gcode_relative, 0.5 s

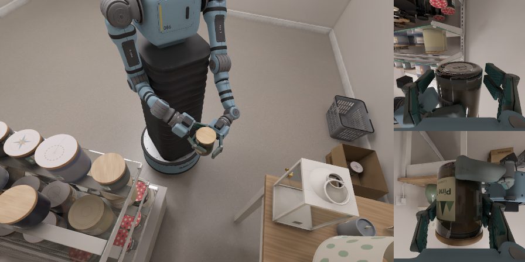R 499 -82 932, 75 52 -41, -56 83 1, 77. L 496 -96 890, 35 -93 -7, 94 35 0, 102. Camera 828 -395 1636, -46 35 -82, 53 85 7

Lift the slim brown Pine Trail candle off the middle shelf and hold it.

T1 G91 G1 X0.0 Y0.0 Z0.0 A0.0 B0.0 C0.0 S67.3
T2 G91 G1 X-0.4 Y-0.4 Z0.4 A0.3 B0.3 C0.0 S62.6
